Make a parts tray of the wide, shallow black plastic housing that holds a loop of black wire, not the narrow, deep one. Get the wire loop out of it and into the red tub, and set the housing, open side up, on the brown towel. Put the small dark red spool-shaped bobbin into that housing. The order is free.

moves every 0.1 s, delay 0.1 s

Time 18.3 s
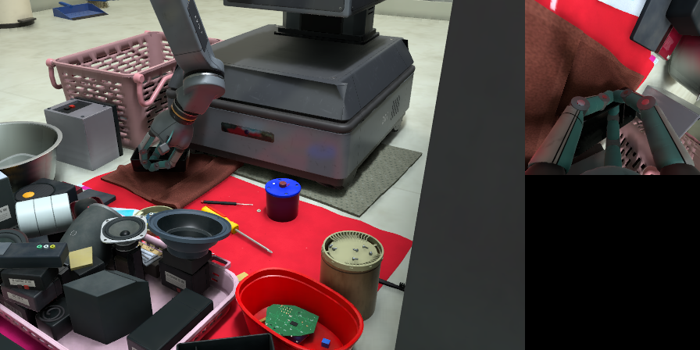C528 R434628501446583513431448551000t500496646i506504646m492506647e456498475

R500512501
R500506500
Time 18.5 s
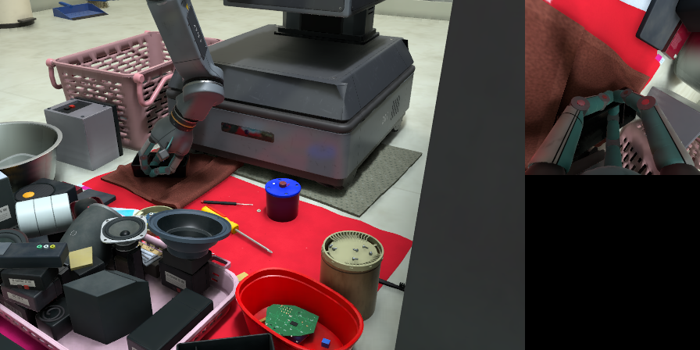C528 R434631501447584513432448552000t500496646i506504646m492506647e455502476

R500502500
R500501500
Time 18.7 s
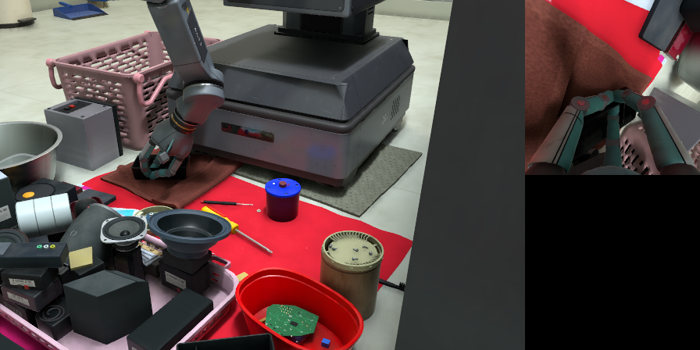C528 R434632501447584513432448552000t500496646i506504646m492506647e455504477

R500500500
hold
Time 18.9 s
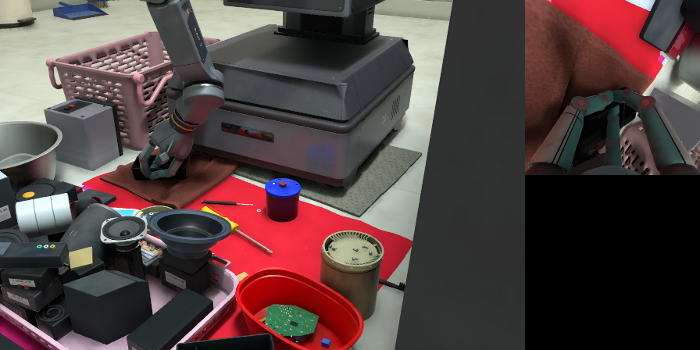C528 R434632501447584513432449552000t500496646i506504646m492506647e455504477

hold
Rt500511494i487492491m514491491
Rt500500501i499500500m501500500
Rt500498500i502501500m498501500
Rt500496500i503502500m497502500
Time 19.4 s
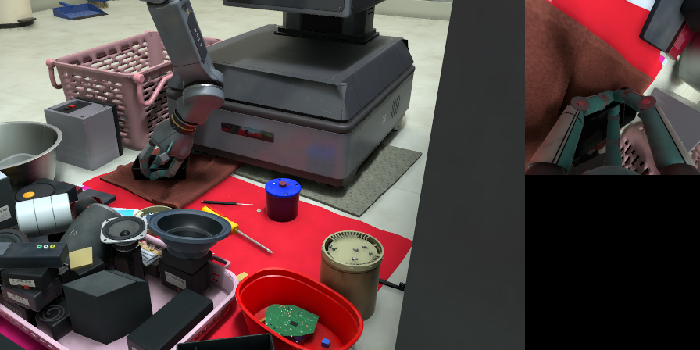C528 R434632501447584513432449552001t500494647i507504647m490508648e455504477

Rt500488500i508505500m492504499
Rt500486500i509505500m488505499
